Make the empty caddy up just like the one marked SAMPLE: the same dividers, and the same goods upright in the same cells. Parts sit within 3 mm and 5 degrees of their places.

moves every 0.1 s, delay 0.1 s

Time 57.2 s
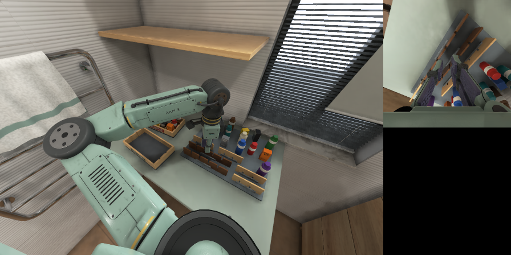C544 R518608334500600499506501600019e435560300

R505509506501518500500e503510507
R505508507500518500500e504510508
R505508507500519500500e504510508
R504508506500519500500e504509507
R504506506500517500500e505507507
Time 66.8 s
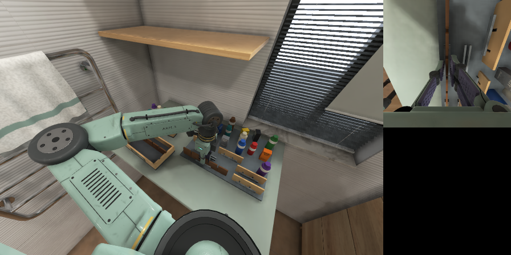C544 R515624329500600500554500584005e431559294

hold
hold
hold
R500493500e502493499
R500485500
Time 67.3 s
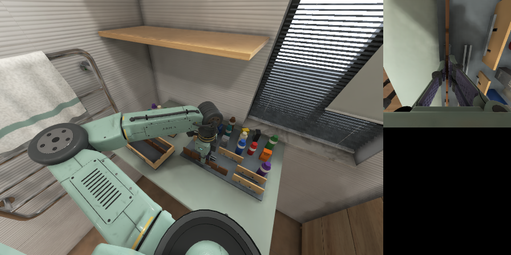C544 R515624329500600500554500584004e431559294

R498475501
R493469502
R483469504e494489484
R472477506499501501500e490494479
R461485509e485502473
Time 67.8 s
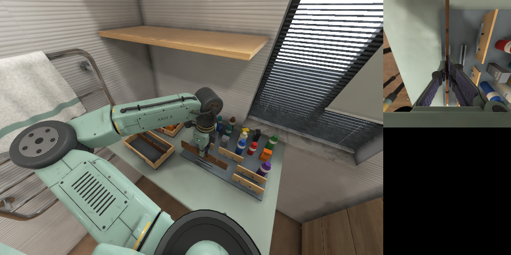C544 R511611330500600500555500584004e430554290

R455493511500501500500e483510471
R452497511e484511470
R452499511500501501500e487510473
R451501511500502501500e489510475
R451502512e491510478
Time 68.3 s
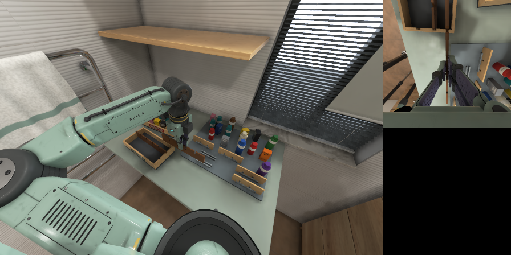C544 R485606336501600500557500582004e421559272

R451504512500501501500e492510480
R452506512500501501500e494510484
R453507511e495509486
R454508511501501501500e496508487
R455509511501501501500e497508490
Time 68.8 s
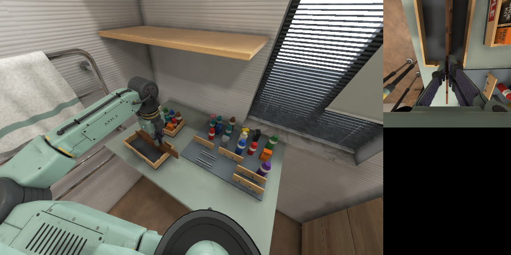C544 R459609343501600499558500581004e417565263

R459509510e498507494
R470506507500501501500e499503497
R481503505
R492502503
hold
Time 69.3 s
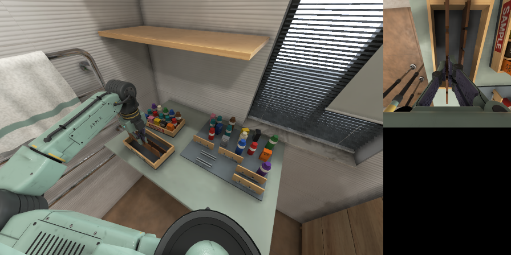C544 R442612346500600500560500580004e417567262

R501500500
hold
R500500500
R500504500
R500509500
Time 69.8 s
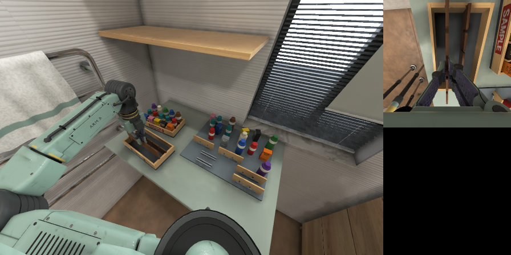C544 R442612347500600500560500580004e417567262

R500515500
R500518500
R500519500
R500516500
R500509500
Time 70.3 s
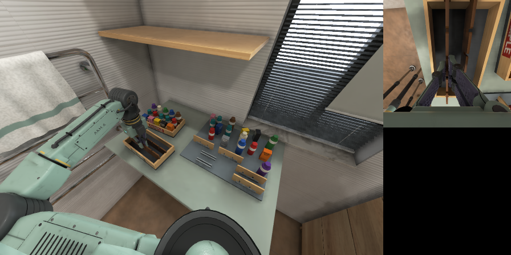C544 R442620347500600500560501580004e416572261

hold
R500500500
hold
R500500500500500500510
hold
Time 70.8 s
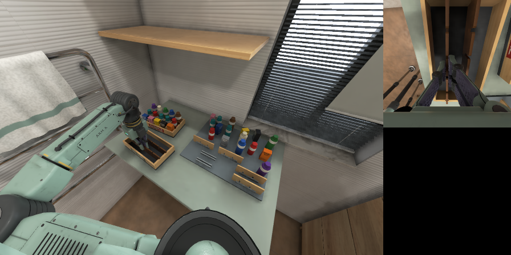C544 R442622347500600500560500580004e416573261

hold
R500499500
R500498500
R500493500e500493498
R501485500e501489501
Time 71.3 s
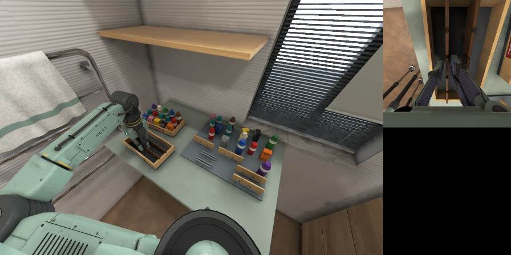C544 R442621347500600500560500580016e416572261

R502473500e502484502
R505465500500500500503e503481504
R516467498e504477504
R528477496e506470503
R540489494e506476505
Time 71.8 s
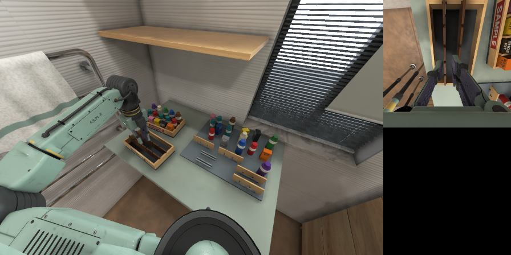C544 R449606346499600500560500580019e418560262

R549499493500499499500e505488510
R552504493e505495516
R552504493500499499500e506495519
R552504493e507494521
R553505493500499500500e509493525
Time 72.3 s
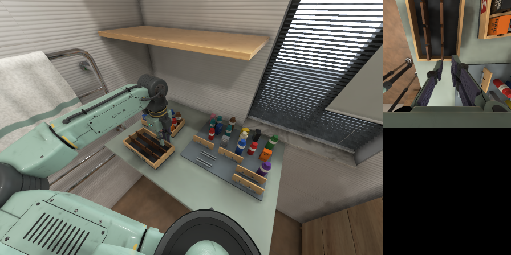C544 R473607342500600500558500581019e420556268

R553505493e511496529
R553505493500499499500e513501533
R552505493
R553505493
R552505493500499499500e523492535
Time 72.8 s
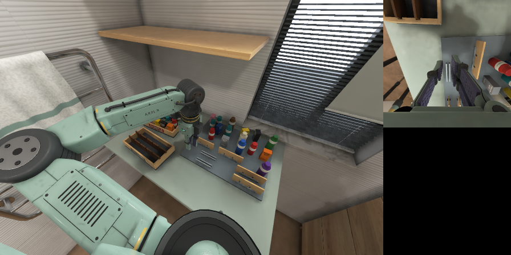C544 R505610338500600500557500582019e429553289

R552505493e528490536
R552505493e530492536
R553505493500499499500e535493537
R554504493e538492536
R552504493e539501536
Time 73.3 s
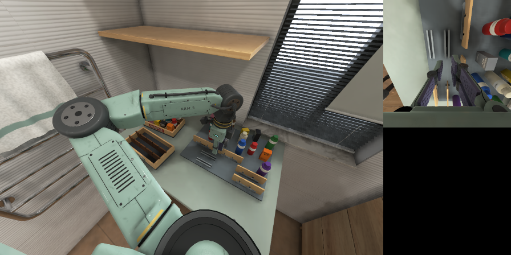C544 R534613334500600500556500583019e447548309

R549503493500499500500
R546503494
R535502496
R522501497
R509500499
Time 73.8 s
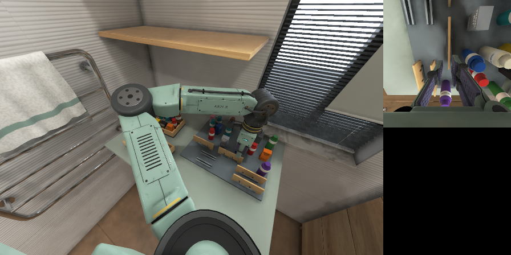C544 R554614331499600500555501583019e463549321

R503500500500500499500
hold
hold
R499507500
R499513500e498502500
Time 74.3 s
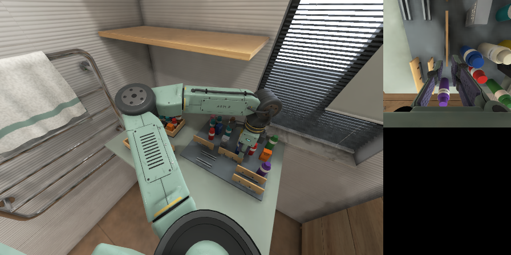C544 R555615331500600500555500584019e465550322

R499515500
R500513500500500500481
R500509500
R500505500
hold
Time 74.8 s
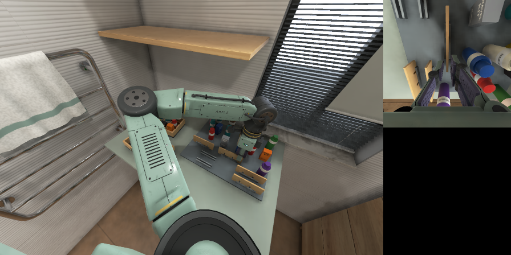C544 R555621331500600500555500584012e465551323

hold
hold
hold
hold
R500493500
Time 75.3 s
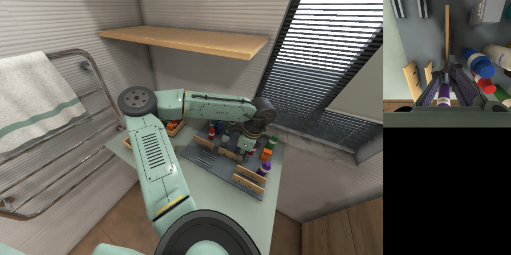C544 R555621331500600500555500584004e465552323

R500484500
R497474501500498500500
R492468502500496500500e492501496
R481472505500493500500e484505492
R470480510499488501500e475502486
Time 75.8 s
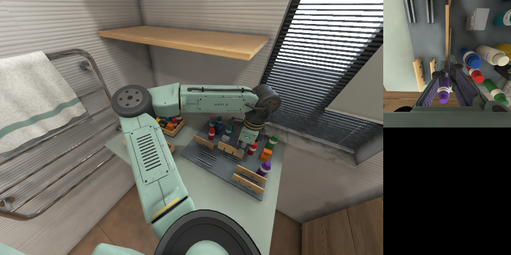C544 R551608332500600500550499587004e461550320

R461491512499484501500e469498479
R456497513499482501500e466499475
R454500514499482501500e468500474
R455500514499482501500e472500474
R454501514500481502500e474501474
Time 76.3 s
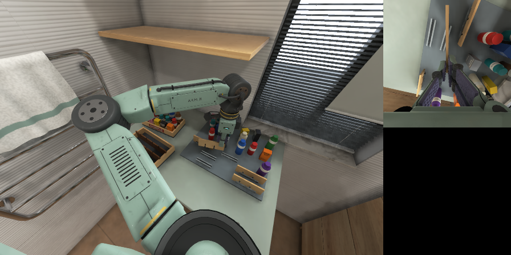C544 R528605339500600498520502598004e444551307

R455500514500482502500e477501475
R455500514499482501500e479501475
R454500514499481501500e481500475
R454501514500481502500e483500476
R454501514500482502500e486499478
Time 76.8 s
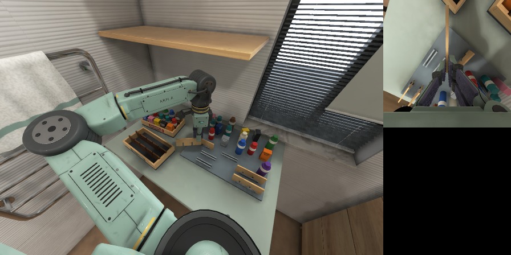C544 R503606347499600497485503599004e433551293

R454500514500482502500e488499479
R454500514500482502500e490498481
R455500513500482502500e492500485
R455500513500482502500e493500486
R455500514500482502500e495499489
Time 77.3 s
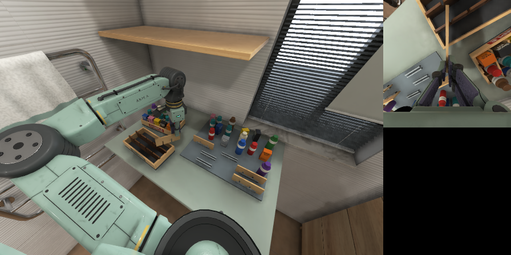C544 R478606354497600496452503588004e427551284

R455500514500481502500e496499491
R455500514500482502500e497499493
R456500514501482502500e498500495
R461500512501484502500e499500497
R467501510500487502500e499501498
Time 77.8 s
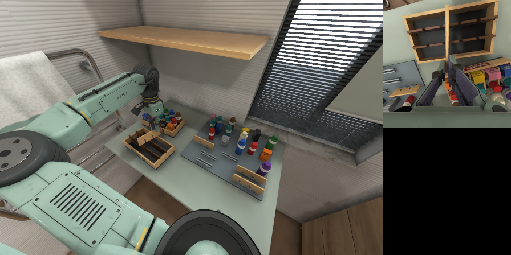C544 R455606362497600495426501567004e426551280

R477503507500491501500e500500501
R488505504500495501500e499502499
R496503501e500501501
hold
hold
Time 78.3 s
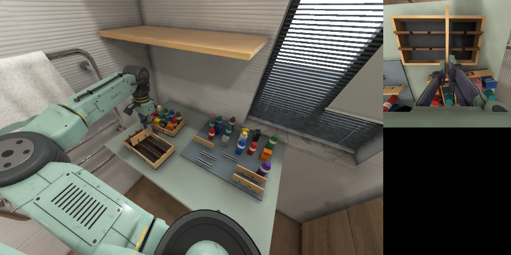C544 R448607364496600494420500560004e426552281

R500506500
R501511500
R501513500
R501512500
R501508501
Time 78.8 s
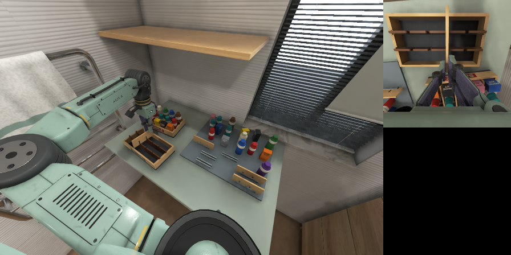C544 R448611364496600494420500560004e425554281

R501503502501500499500
R500502501504500497500
R499504498506500496500
R499508498
R500512499501500499500e498504497
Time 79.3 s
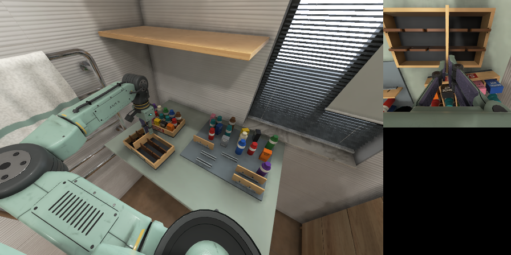C544 R448614364500600500420500560004e423557278

R500515500e499503499
R500513500
R499508500
hold
hold
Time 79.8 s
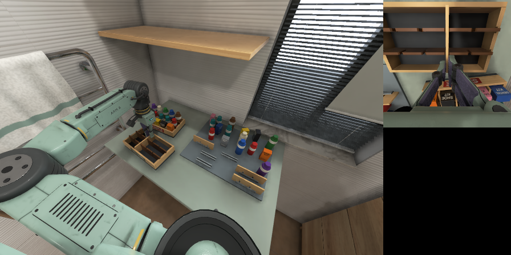C544 R448620364500600500420500560004e422560277

R500500500500500500510
hold
hold
hold
R500499500
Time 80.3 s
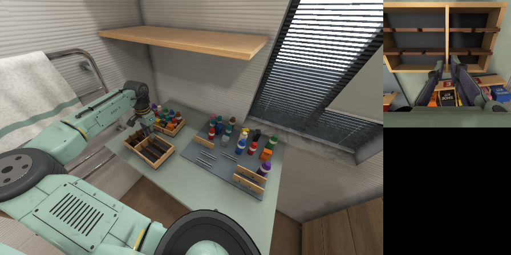C544 R448620364500600500420500560016e422560277

R500493500
R501485500500499500500
R503476500500497500500
R506470500500495500503
R512475499500491500500e506483503
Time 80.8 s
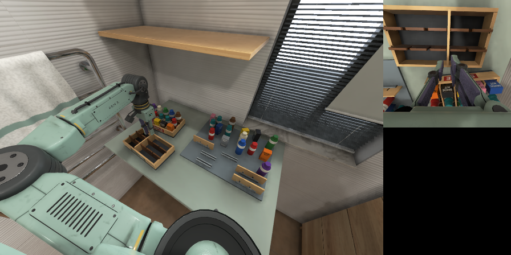C544 R449612364500600500418500557016e423557277

R519484500500486500500e506484503
R522493500500483500500e506489506
R523499499500482500500e505493506
R524502499500481500500e505494506
R524503500500481499500e505494507
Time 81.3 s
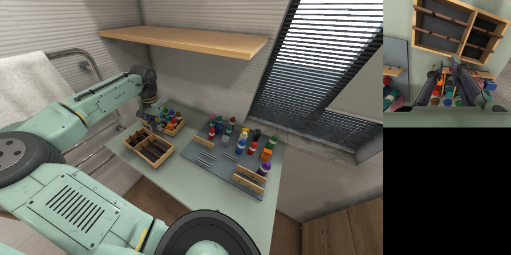C544 R461606363500600500404499528019e426549280

R523504499500481499500
R523504499500482500500e503502509
R524504499500482500500e502510512
R524504500500481500500
R524505500500481499500
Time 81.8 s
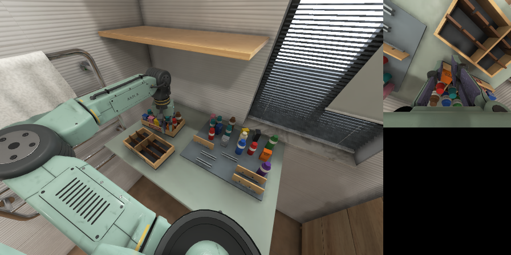C544 R473609363500600500400500494019e428550285

R524504500500481499500
R523504499500481500500
R524504499500482500500e506501511
R524504499500482500500e504509513
R524504500500481499500e505506513
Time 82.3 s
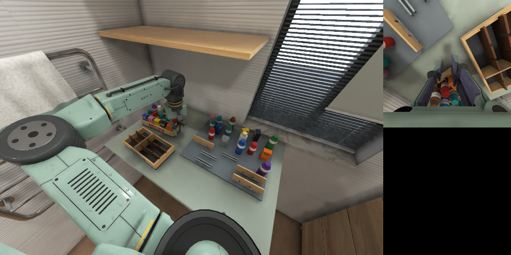C544 R486611363500600500408500460019e431551291

R523504500500481500500
R523504499500482500500
R524504499500482500500
R523504500500482500500
R524503500500481499500e509501512
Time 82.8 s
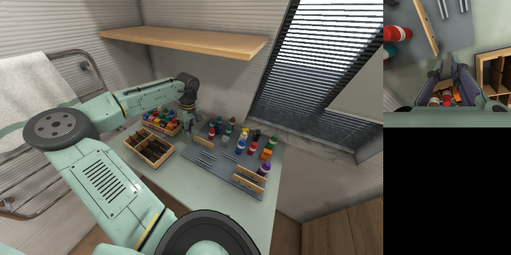C544 R499613362500600500428500431019e436550297

R523503499500482499500e507508513
R518502499500486500500e506507511
R512501500500491500500
R505501500500495500500
hold
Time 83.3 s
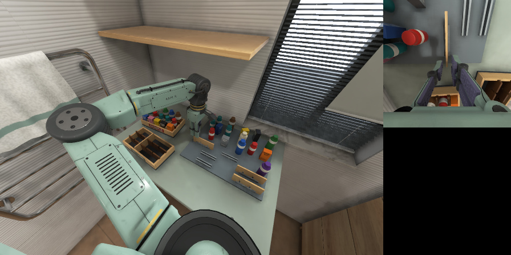C544 R507614362500600500445500417019e439551302

R500500500
hold
R500501500
R500506500
R500512501
R501515501
R501513500500500500481
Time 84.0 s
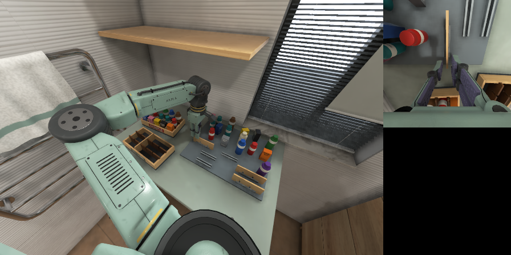C544 R507618362500600500445500416019e439553303

R500509500
R499505500
hold
hold
hold
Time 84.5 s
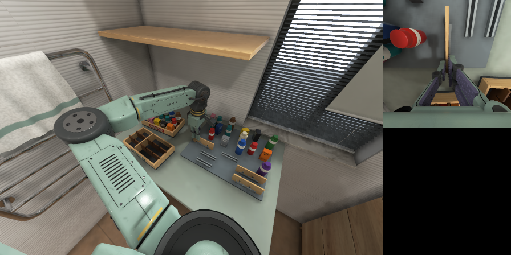C544 R507621362500600500445500416005e439555303

hold
hold
R500493500
R500484500
R498473500500502500500e501486495
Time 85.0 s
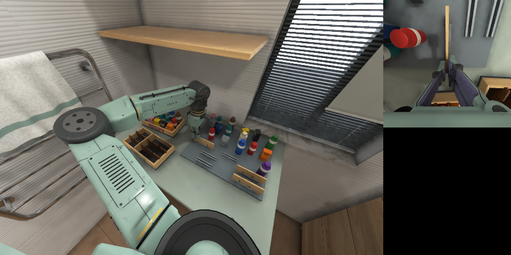C544 R507619362500600500445500416004e439553303

R496466499500504500500e501484493
R490468499500509500500e498488491
R485476498499514500500
R481485498499517500500
R481491498499518501500
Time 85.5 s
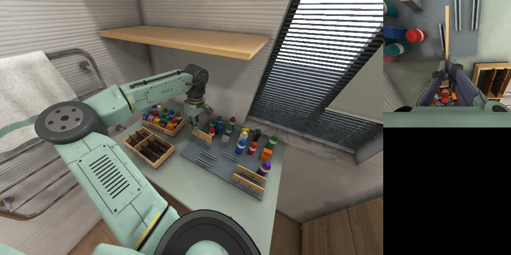C544 R502604362500600500433500426004e437549298

R480495498499519501500
R480497498499519500500
R480498498499519500500e492504491
R480499498499518501500
R480500498499518501500
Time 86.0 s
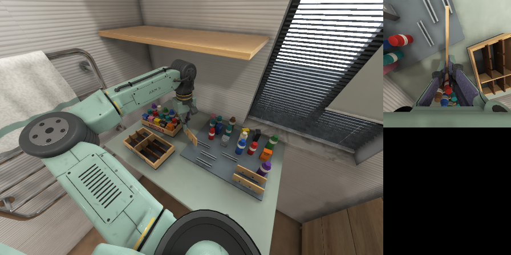C544 R493602361500600499412499452004e433552294

R480500498499518500500
R480500499499518500500
R480501498499519501500
R481502498499519500500e494505492
R480503498499519500500e494504491
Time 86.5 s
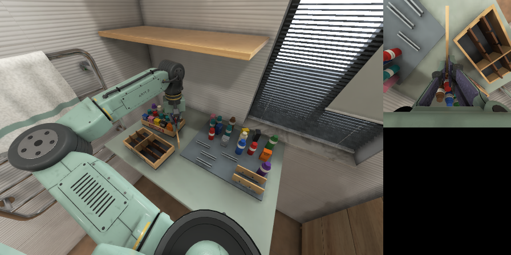C544 R482602360498600497401498484004e429556290

R480503498499518500500e494502490
R480504498499518500500e496492488
R480504498499519500500e496493488
R479504498499519500500e495501490
R480505498499518500500
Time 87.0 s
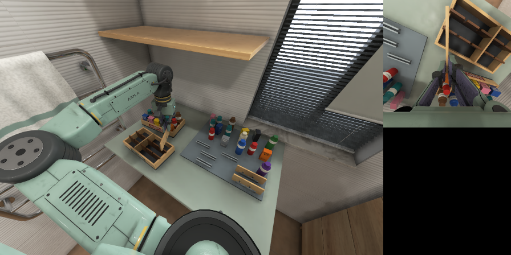C544 R470604359497600496403498523004e426556283

R480505498498518500500
R481505498498519500500
R481505498499518500500e497499492
R484504498499514500500e499491492
R489503499499510500500e499491492
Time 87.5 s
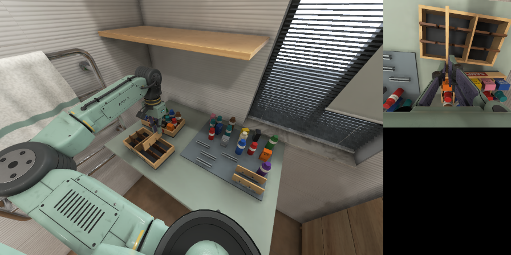C544 R460606358497600495415500552004e424558280

R495502500
hold
hold
R500505499
R499510499
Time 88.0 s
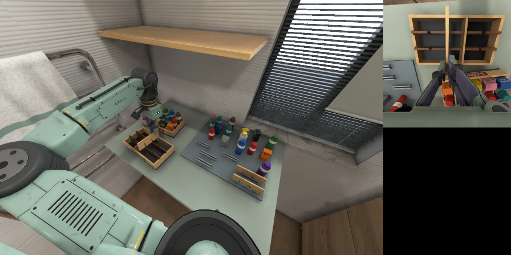C544 R457607357496600494419500559004e424556279

R499512499
R500511500
R501507501
R502503502501501500500
R501503501504501498500
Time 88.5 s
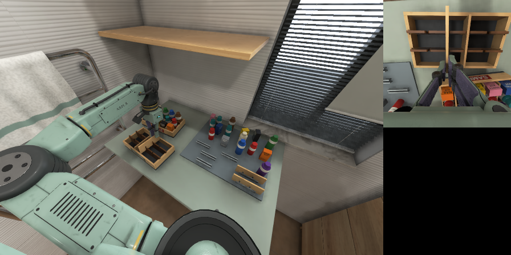C544 R457613357496600494419500559004e423559278

R499505499506500496500
R499508499e494508488
R499512499502500498500e497505494
R500514499
R500514500
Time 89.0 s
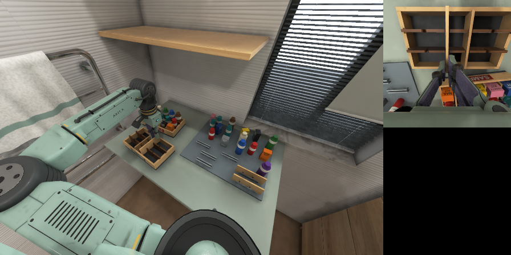C544 R457616357500600500420500560004e421562274

R500508500
R500503500
hold
hold
R500500500500500500510
hold
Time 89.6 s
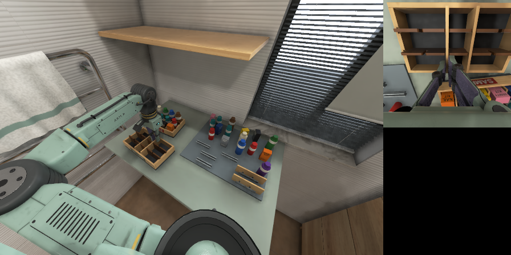C544 R457620357500600500420500560004e420564274

hold
hold
R500496500
R500490500
R501480499
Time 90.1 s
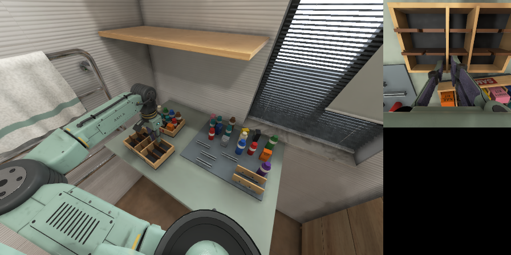C544 R457619357500600501420500560016e420564274

R504470497500502500500e503484499
R512470493500505500503e504482500
R522478488499509500500
R533488482499513500500
R540497478500516500500e501498501
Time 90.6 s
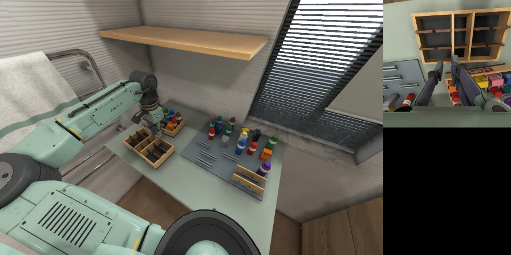C544 R464606353500600500426500567019e421557274

R544502476500518500500e501500503
R546504475500519500500e503499507
R546505475499518500500e504499511
R546505475499518499500e505502515
R546504475500518499500e507502518
